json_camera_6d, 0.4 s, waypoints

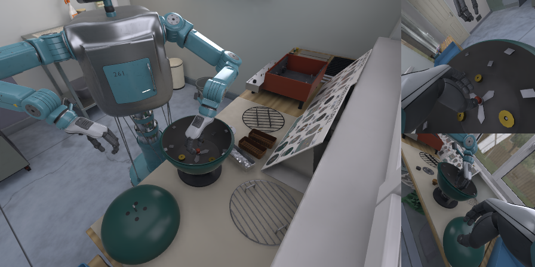R -314 52 683, 15 73 66, 97 3 -25, 33, tips 15 23 124, 23 71 125, 7 71 125. L -17 50 768, 6 72 69, 62 -57 54, 22, tips 15 -29 124, 24 -66 125, 7 -66 126. Base. Camera 1492, -5 -73 -68
{"right": {"position": [-0.314, 0.052, 0.683], "rotation": [0.198, -0.678, 0.708, 0.969, 0.025, -0.247], "gripper": 0.033, "thumb": [0.015, 0.023, 0.124], "index": [0.023, 0.071, 0.125], "middle": [0.007, 0.071, 0.125]}, "left": {"position": [-0.017, 0.050, 0.768], "rotation": [-0.782, -0.394, 0.482, 0.620, -0.567, 0.542], "gripper": 0.022, "thumb": [0.015, -0.029, 0.124], "index": [0.024, -0.066, 0.125], "middle": [0.007, -0.066, 0.126]}, "base": [0.000, 0.000, 0.000]}

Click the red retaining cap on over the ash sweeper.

{"right": {"position": [-0.314, 0.052, 0.683], "rotation": [0.198, -0.678, 0.708, 0.969, 0.026, -0.246], "gripper": 0.033, "thumb": [0.015, 0.023, 0.124], "index": [0.023, 0.071, 0.125], "middle": [0.007, 0.071, 0.125]}, "left": {"position": [-0.011, 0.056, 0.781], "rotation": [-0.782, -0.395, 0.482, 0.620, -0.566, 0.543], "gripper": 0.023, "thumb": [0.015, -0.028, 0.125], "index": [0.024, -0.066, 0.125], "middle": [0.007, -0.067, 0.126]}, "base": [0.000, 0.000, 0.000]}
